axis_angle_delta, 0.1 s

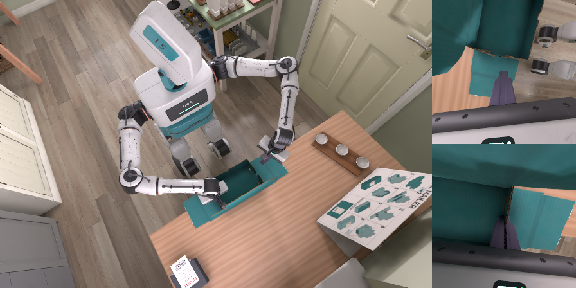R 504 -105 796, 0 0 -100, -4 -100 0, 2. L 494 177 883, -9 -19 -98, -94 -31 14, 0. Base. Camera 742 -133 1954, -39 14 -91, 53 84 -9

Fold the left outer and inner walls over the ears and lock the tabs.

right position: -0.1 -0.1 -1.5; rotation: -0.40 0.33 0.86 0.3; gripper: 0.0
left position: -0.5 2.1 -0.3; rotation: -0.42 0.35 0.84 9.2
base: 0.0 0.0 0.0
